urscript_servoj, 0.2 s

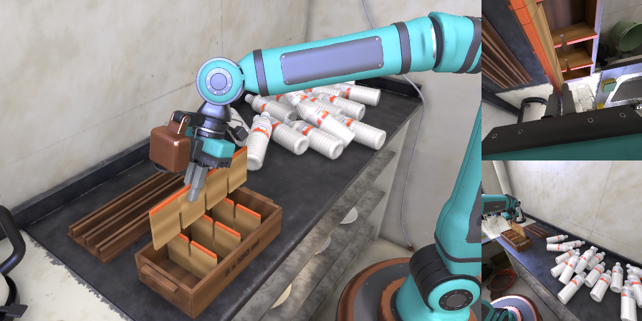R joints -24 -3 104 23 63 -60, 600 325 189, 11 43 -90, -97 23 -1, 5. Camera 265 850 676, 33 -76 -55, -91 -41 1
servoj([-0.4184, -0.0511, 1.8214, 0.3996, 1.1070, -1.0530])
rq_move(244)

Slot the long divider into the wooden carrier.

servoj([-0.4368, -0.0758, 1.8478, 0.3972, 1.1031, -1.0356])
rq_move(255)
